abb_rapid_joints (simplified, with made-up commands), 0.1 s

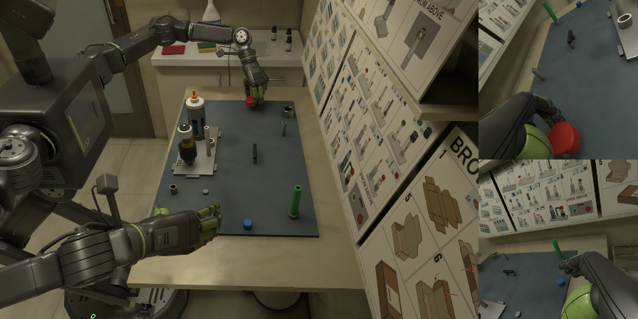R joints 74 98 -67 118 -48 41 -154, 402 -279 180, -1 82 -57, 100 1 -1, 96, tips 15 -12 123, 21 106 124, 4 106 125, -13 107 122, -28 104 102. L joints 99 61 -103 71 127 -65 -60, 541 362 49, 0 1 -100, -49 87 0, 39, tips 15 -18 124, 24 -72 125, 6 -73 125, -10 -41 61, -21 -40 55. Torso joints 342. Base. Camera 518 -675 674, -2 74 -67, 100 2 0
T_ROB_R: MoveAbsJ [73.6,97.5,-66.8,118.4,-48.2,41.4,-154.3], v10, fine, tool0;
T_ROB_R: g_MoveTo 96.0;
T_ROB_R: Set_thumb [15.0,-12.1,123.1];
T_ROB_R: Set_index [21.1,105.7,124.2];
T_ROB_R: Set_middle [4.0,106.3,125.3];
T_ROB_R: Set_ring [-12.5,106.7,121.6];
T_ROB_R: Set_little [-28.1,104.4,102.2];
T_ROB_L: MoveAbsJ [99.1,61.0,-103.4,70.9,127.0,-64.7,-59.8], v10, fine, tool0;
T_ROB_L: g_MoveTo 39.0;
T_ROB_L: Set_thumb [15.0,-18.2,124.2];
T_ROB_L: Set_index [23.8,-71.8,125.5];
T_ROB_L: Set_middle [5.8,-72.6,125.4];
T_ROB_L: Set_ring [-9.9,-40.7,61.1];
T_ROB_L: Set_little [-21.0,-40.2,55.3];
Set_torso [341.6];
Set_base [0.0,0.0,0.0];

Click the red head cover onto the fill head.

T_ROB_R: MoveAbsJ [73.6,97.6,-66.9,118.4,-48.1,41.3,-154.5], v10, fine, tool0;
T_ROB_R: Set_thumb [14.9,-12.0,123.1];
T_ROB_L: MoveAbsJ [105.3,62.8,-105.5,78.4,125.4,-64.1,-52.0], v300, fine, tool0;
T_ROB_L: g_MoveTo 24.5;
T_ROB_L: Set_thumb [16.2,-38.4,120.1];
T_ROB_L: Set_index [22.7,-60.5,123.2];
T_ROB_L: Set_middle [5.4,-61.2,122.2];
T_ROB_L: Set_ring [-10.0,-40.7,59.1];
T_ROB_L: Set_little [-21.0,-40.2,53.3];
